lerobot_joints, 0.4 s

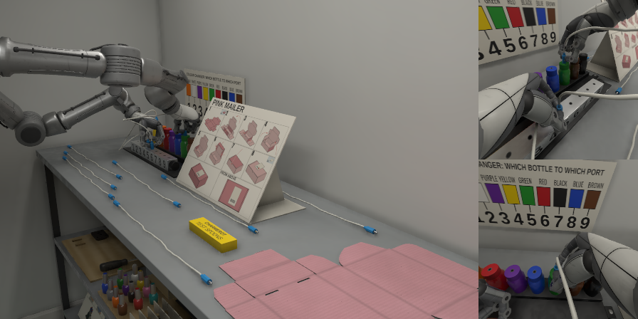R joints 79 31 -83 60 -121 37 -91, 811 8 965, 13 49 -86, 97 -26 0, 1, tips 18 38 122, 20 62 123, 7 48 68, -11 47 60. L joints 36 13 -7 82 50 -77 6, 721 111 905, -20 -48 -85, -91 41 -1, 0, tips 18 -40 122, 19 -62 123, 7 -48 70, -11 -45 63. Torso joints 791. Base. Camera 27 -1536 1361, 53 80 -28, 83 -55 -1
{"right_j1.pos": 78.9, "right_j2.pos": 31.0, "right_j3.pos": -83.0, "right_j4.pos": 60.4, "right_j5.pos": -120.8, "right_j6.pos": 36.7, "right_j7.pos": -91.4, "right_grip.pos": 1, "right_thumb_x.pos": 17.7, "right_thumb_y.pos": 38.3, "right_thumb_z.pos": 121.8, "right_index_x.pos": 20.5, "right_index_y.pos": 62.2, "right_index_z.pos": 123.1, "right_middle_x.pos": 7.2, "right_middle_y.pos": 48.4, "right_middle_z.pos": 67.9, "right_ring_x.pos": -10.7, "right_ring_y.pos": 47.0, "right_ring_z.pos": 59.9, "left_j1.pos": 35.8, "left_j2.pos": 12.9, "left_j3.pos": -6.6, "left_j4.pos": 81.6, "left_j5.pos": 49.5, "left_j6.pos": -76.8, "left_j7.pos": 5.7, "left_grip.pos": 0, "left_thumb_x.pos": 17.9, "left_thumb_y.pos": -39.6, "left_thumb_z.pos": 122.2, "left_index_x.pos": 18.8, "left_index_y.pos": -62.1, "left_index_z.pos": 123.2, "left_middle_x.pos": 7.2, "left_middle_y.pos": -47.9, "left_middle_z.pos": 70.0, "left_ring_x.pos": -10.7, "left_ring_y.pos": -45.2, "left_ring_z.pos": 62.5, "t1.pos": 791.1, "forward.pos": 0.0, "left.pos": 0.0, "turn_left.pos": 0.0}

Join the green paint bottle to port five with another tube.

{"right_j1.pos": 78.9, "right_j2.pos": 31.0, "right_j3.pos": -83.0, "right_j4.pos": 60.5, "right_j5.pos": -121.0, "right_j6.pos": 36.7, "right_j7.pos": -91.2, "right_grip.pos": 4, "right_thumb_x.pos": 17.0, "right_thumb_y.pos": 34.9, "right_thumb_z.pos": 121.9, "right_index_x.pos": 18.6, "right_index_y.pos": 65.7, "right_index_z.pos": 122.7, "right_middle_x.pos": 7.2, "right_middle_y.pos": 48.4, "right_middle_z.pos": 68.0, "right_ring_x.pos": -10.7, "right_ring_y.pos": 47.0, "right_ring_z.pos": 59.8, "left_j1.pos": 35.9, "left_j2.pos": 12.9, "left_j3.pos": -6.5, "left_j4.pos": 81.6, "left_j5.pos": 49.5, "left_j6.pos": -76.8, "left_j7.pos": 5.7, "left_grip.pos": 12, "left_thumb_x.pos": 16.7, "left_thumb_y.pos": -30.2, "left_thumb_z.pos": 122.4, "left_index_x.pos": 17.7, "left_index_y.pos": -70.9, "left_index_z.pos": 123.5, "left_middle_x.pos": 6.3, "left_middle_y.pos": -47.2, "left_middle_z.pos": 79.6, "left_ring_x.pos": -10.7, "left_ring_y.pos": -43.4, "left_ring_z.pos": 70.6, "t1.pos": 791.1, "forward.pos": 0.0, "left.pos": 0.0, "turn_left.pos": 0.0}
